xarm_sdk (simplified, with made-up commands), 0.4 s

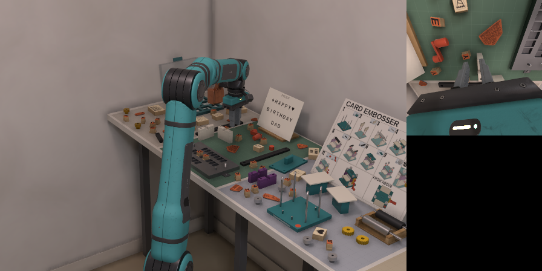R 724 158 887, -1 0 -100, -99 13 1, 24. Camera -1311 -1061 1904, 75 51 -41, 56 -83 0
arm.set_servo_cartesian([723.7, 157.9, 886.6, 179.5, 0.0, -97.5])
arm.set_gripper_position(186)

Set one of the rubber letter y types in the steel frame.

arm.set_servo_cartesian([747.0, 153.4, 873.4, 180.1, -0.1, -96.0])
